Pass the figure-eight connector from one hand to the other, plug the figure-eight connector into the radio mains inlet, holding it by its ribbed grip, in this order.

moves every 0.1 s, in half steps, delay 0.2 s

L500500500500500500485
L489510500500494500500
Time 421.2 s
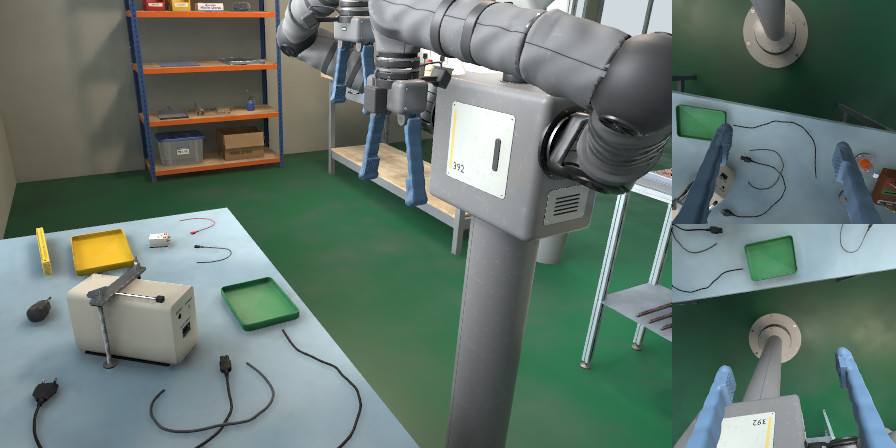C522 R506554521500600500455500589124e473524590 L519573448500600500545500411124e575524389

L475528499503484499470
L456546499505472498500
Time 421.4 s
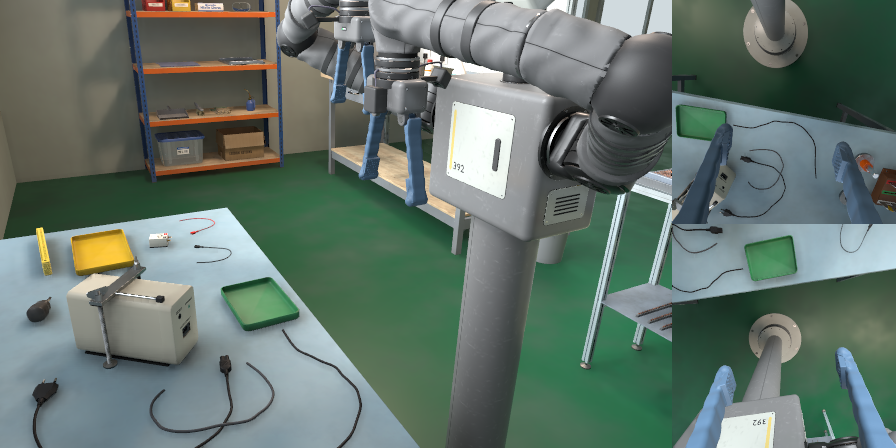C522 R506554521500600500455500589124e473524590 L519573448500600500545500411124e575524389

L441562498508462496460
L434570499510456497471
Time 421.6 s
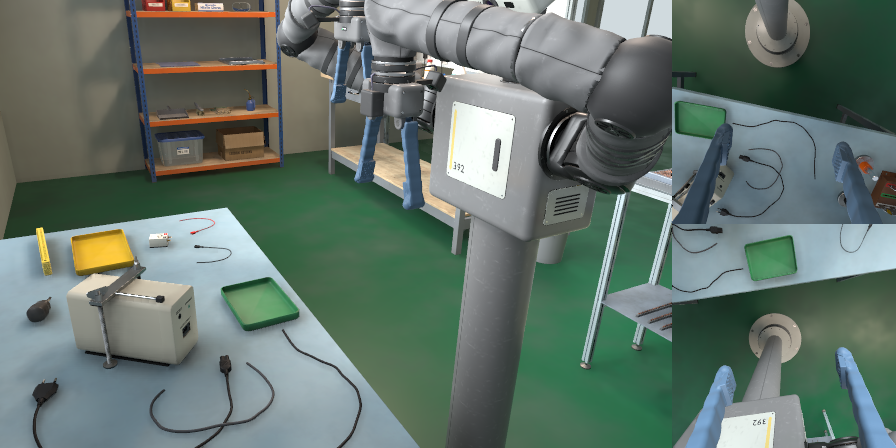C522 R506554521500600500455500589124e473524590 L517575448500600501549500413119e574525389

L428576499510452497479
L428576499510452497500
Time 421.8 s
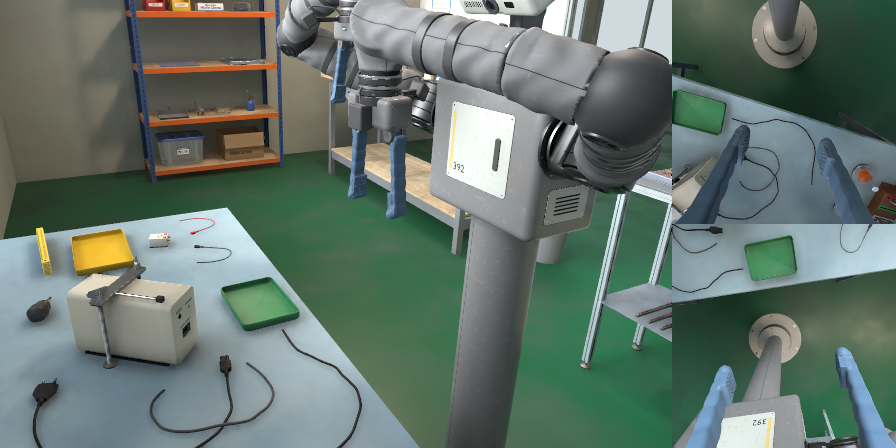C522 R506554521500600500455500589124e473524590 L512580448501600503558502419080e571527389

L428578499510452497484
L426578498510452497500
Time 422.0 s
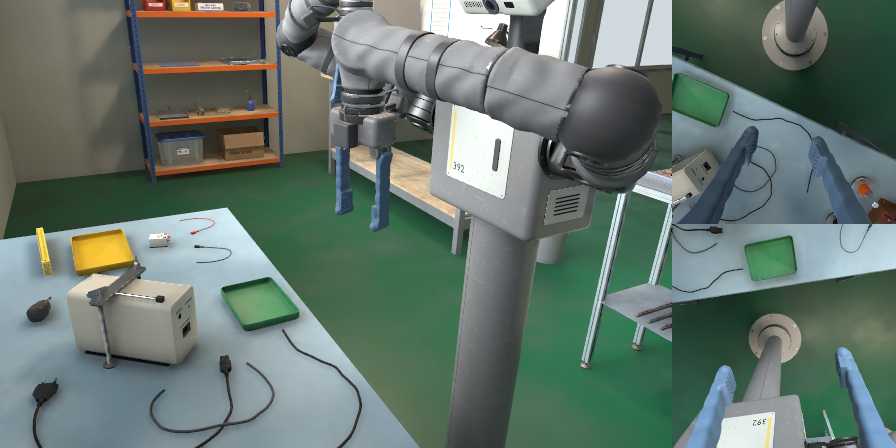C522 R506554521500600500455500589124e473524590 L506586448502600506569503427064e568532389

L426578498510452497484
L426576498510452497500
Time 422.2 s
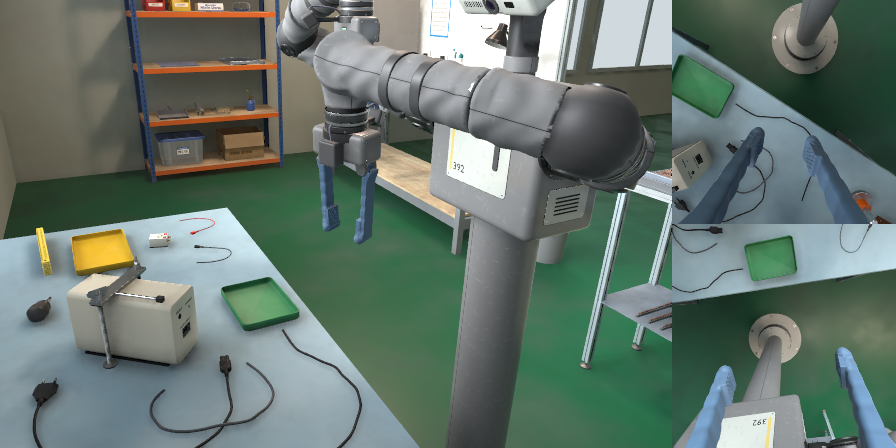C522 R506554521500600500455500589124e473524590 L501592448502600509578504437049e564536389

L426576498510452497500
L426576498510452497500
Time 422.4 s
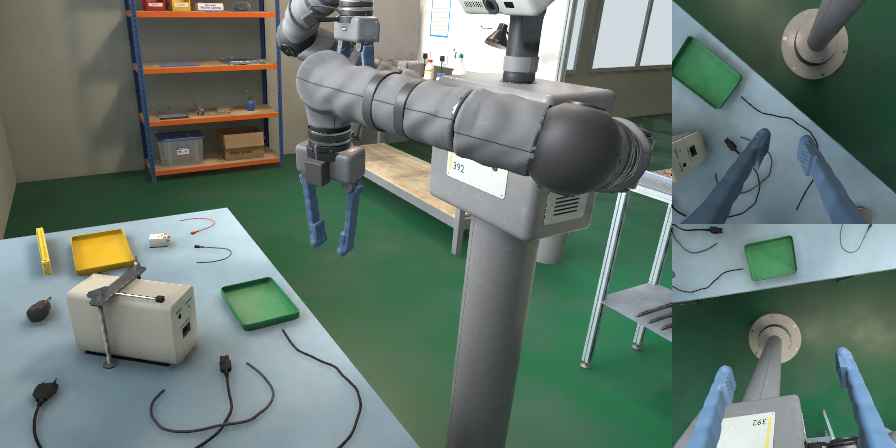C522 R506554521500600500455500589124e473524590 L495598448502599512585504448034e560541390

L426576498510452497500
L426576498510452497500
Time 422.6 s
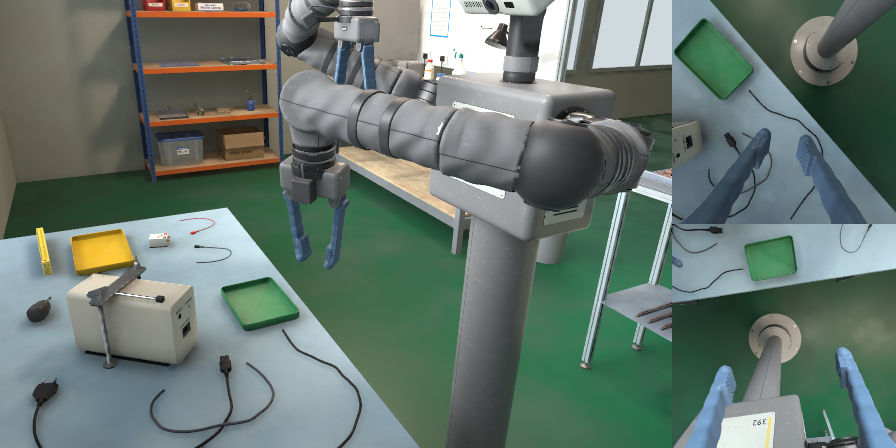C522 R506554521500600500455500589124e473524590 L489604448502599515591504460034e557545391

L423576500509452499500
L424576498509452499500
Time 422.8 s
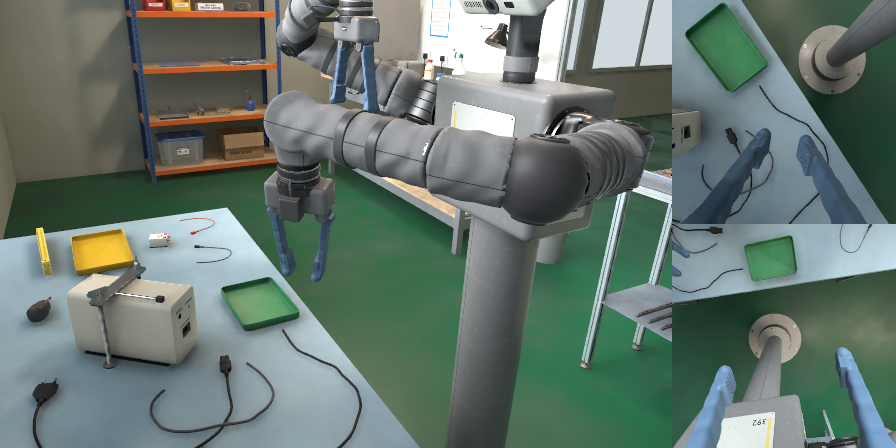C522 R506554521500600500455500589124e473524590 L483611448501598517596504472034e554550392

L424576498509452499500
L424576498510450497500
